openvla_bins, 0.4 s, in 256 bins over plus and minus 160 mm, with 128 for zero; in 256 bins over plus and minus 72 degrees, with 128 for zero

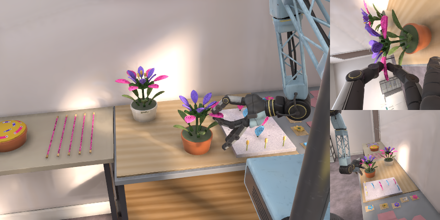R 197 16 1221, -88 12 46, 26 93 26, 3, tips 0 -15 176, 30 118 163, 0 11 178, -30 120 161. Camera 864, -3 -86 -51

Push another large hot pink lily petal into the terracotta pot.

127 128 130 128 128 128 1 128 128 128 128 128 128 128 128 128 128 128 128
